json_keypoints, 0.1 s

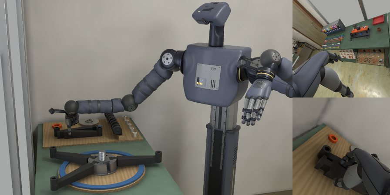R 321 -733 56, -12 -12 -99, -67 -72 17, 31, tips 15 15 125, 15 79 126, 6 44 75, -10 40 66, -21 39 60. L 440 329 384, 0 0 -100, -100 0 0, 96, tips 15 12 123, 21 -106 124, 4 -106 125, -13 -107 122, -28 -104 102. Base. Camera 1683 735 796, -79 -55 -27, -57 82 2
{"right": {"points": [334.8, -718.0, 174.6, 337.7, -714.5, 52.0, 303.3, -751.4, 60.8], "thumb": [14.8, 15.2, 124.6], "index": [15.1, 79.1, 125.8], "middle": [6.2, 43.8, 74.7], "ring": [-9.8, 40.1, 66.4], "little": [-21.2, 39.2, 59.9]}, "left": {"points": [440.1, 329.3, 504.1, 382.1, 329.3, 384.1, 498.1, 329.3, 384.1], "thumb": [15.1, 12.0, 123.1], "index": [21.1, -105.7, 124.2], "middle": [4.0, -106.2, 125.3], "ring": [-12.6, -106.9, 121.5], "little": [-28.2, -104.4, 102.2]}, "base": [0.0, 0.0, 0.000]}

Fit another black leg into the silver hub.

{"right": {"points": [334.7, -718.1, 166.1, 337.7, -714.9, 43.5, 303.4, -751.7, 52.3], "thumb": [14.8, 15.1, 124.6], "index": [15.1, 79.0, 125.8], "middle": [6.5, 43.8, 74.6], "ring": [-9.9, 40.5, 66.5], "little": [-20.5, 39.3, 59.9]}, "left": {"points": [439.9, 329.6, 504.0, 381.8, 329.7, 384.1, 497.8, 329.7, 384.0], "thumb": [15.0, 12.0, 123.1]}}
